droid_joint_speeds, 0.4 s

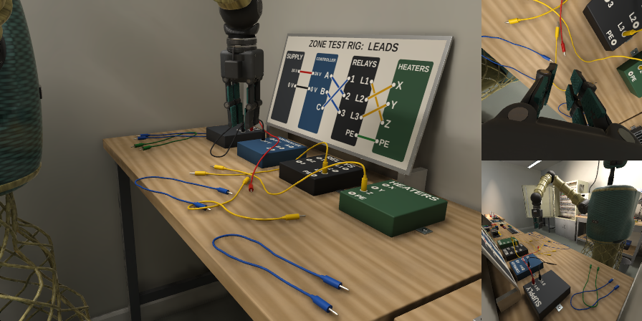R joints 154 47 18 124 116 55 8, 599 -322 1043, 5 4 -100, 58 -81 0, 28. Torso joints 651. Base. Camera 194 -1133 1230, 42 86 -30, 90 -44 0

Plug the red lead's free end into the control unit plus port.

[0.07, -0.24, -0.16, 0.10, -0.20, -0.51, 1.26, 0.75, 0.000, 0.000, 0.000, 0.000]
